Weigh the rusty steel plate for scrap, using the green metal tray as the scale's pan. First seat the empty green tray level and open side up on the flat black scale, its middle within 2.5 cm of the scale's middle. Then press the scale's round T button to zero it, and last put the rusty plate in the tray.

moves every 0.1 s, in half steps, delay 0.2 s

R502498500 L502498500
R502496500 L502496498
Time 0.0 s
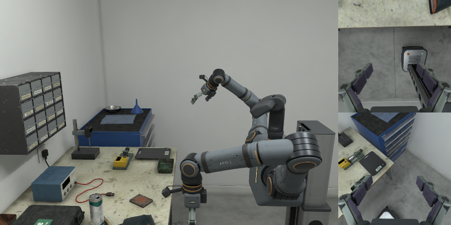C515 R546601684460574554580500559106e632608663 L516660466500600500508500600106e590581440

R502488500e500488500 L502488498e498488500
R504476498e498478500 L502476498e500478500
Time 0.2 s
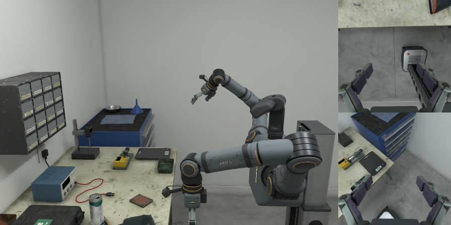C515 R545601684460574554580500559106e632608663 L516660466500600500508500600106e590581440

R504462498e498466502 L502462500e498462500
R504450498e502448498 L502450500e500452502
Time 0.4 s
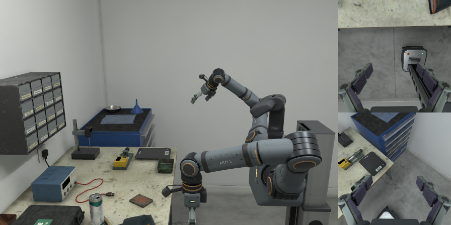C515 R545600684460574554580500559106e632608663 L516659466500600500508500600106e590581440

R502438500e509430489 L502440500e500444504
R502434498e510422485 L502436498e503442506
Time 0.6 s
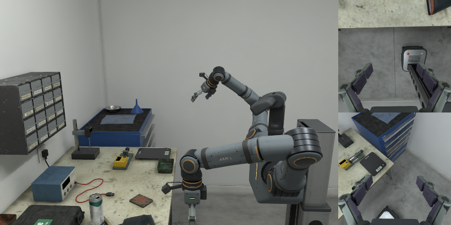C515 R546597684460574554580500559106e632605663 L516656466500600500508500600106e590578440

R502438498e507432491 L504440498e500444504
R502442498e502444498 L504444498e500446502
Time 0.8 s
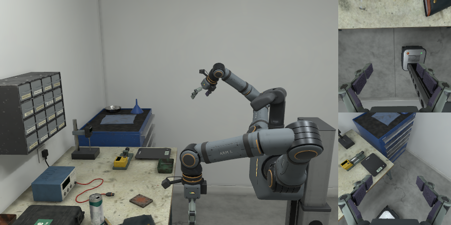C515 R546592684460574554581500559106e633600662 L516650466500600500508500600106e590573440

R502446500e498450502 L502446500e498446500
R502444500e500448500 L502446500e498446500
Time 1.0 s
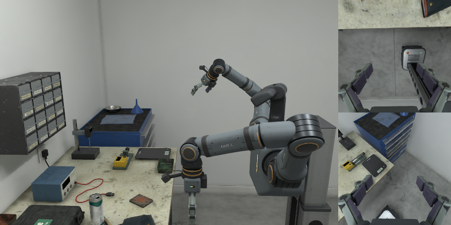C515 R546587684460574554581500559106e633593661 L516645466500600500508500600106e590568440

R502444500e500446500 L502444500e498446502
R504442498e502442498 L502444500e500446500
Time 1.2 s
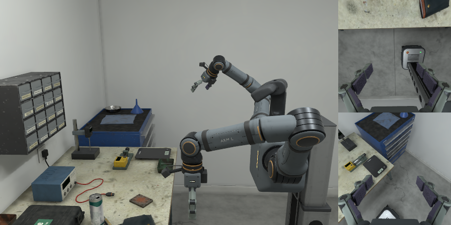C515 R545582684460574554580500559106e633588661 L516641466500600500508500600106e590564440

R504446498e498448502 L502446498e498446500
R504446498e498448502 L502446498e498446500
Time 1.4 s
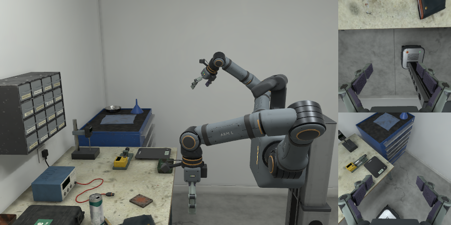C515 R545577684460574554580500559106e633584661 L516636466500600500508500600106e590559440

R502446498e498448502 L502446498e498446500
R502444500e500446500 L502446500e498446500
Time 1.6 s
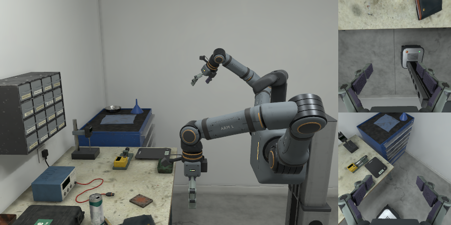C515 R546573684460574554580500559106e634579661 L516631466500600500508500600106e590555440

R502442500e502442498 L502444500e500446502
R504444500e500446500 L504446500e500446500
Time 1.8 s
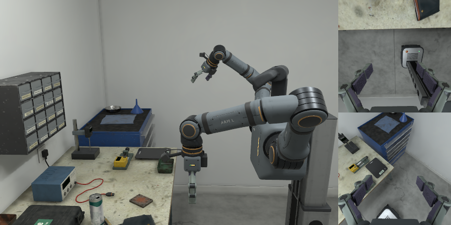C515 R545568684460574554580500559106e633575661 L516627466500600500508500600106e590550440

R504446498e498448500 L504446498e500446500
R502446498e498450502 L502446498e498446500
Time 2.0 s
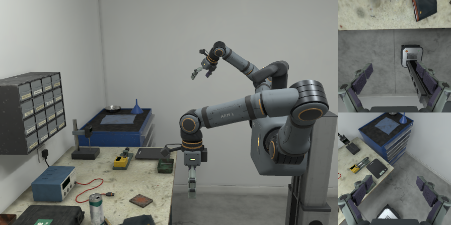C515 R545563684460574554580500559106e633570661 L516622466500600500508500600106e590545440

R502446498e498448502 L502446498e498446500
R502446500e496450502 L502448500e498446500
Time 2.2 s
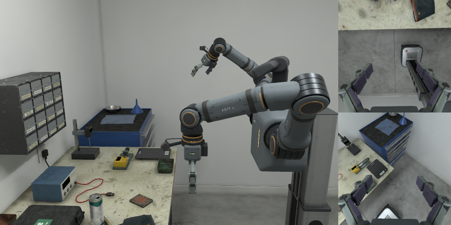C515 R546559684460574554580500559106e633565661 L516618466500600500508500600106e590541440

R502454500e491464511 L502454500e496450496
R504464498e488478515 L502464500e496458496
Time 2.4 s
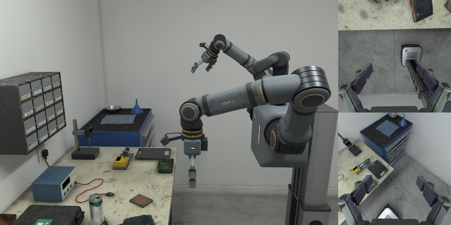C515 R545554684460574554580500559106e633561661 L516613466500600500508500600106e590536440

R504478498e491488511 L502478498e496474496
Re496494504
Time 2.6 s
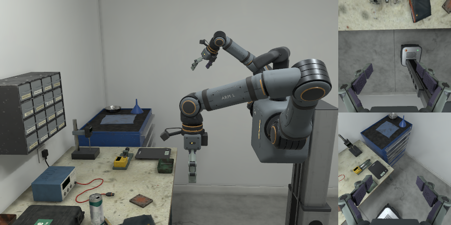C515 R546551684460574554580500559106e633557662 L516609466500600500508500600106e590532440

R502496500 L502496498
hold
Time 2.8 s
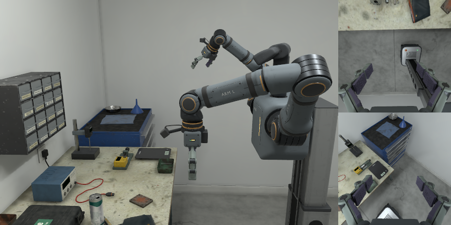C515 R546549684460574554580500560106e632556663 L516608466500600500508500600106e590529440

hold
hold
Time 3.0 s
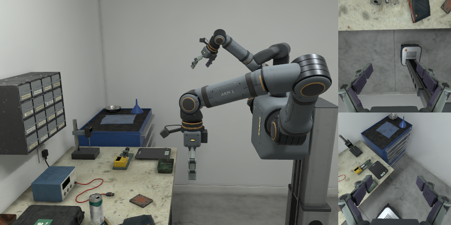C515 R545549684460574554580500559106e632556663 L516608466500600500508500600106e590529439

hold
hold
R498500498498502502500
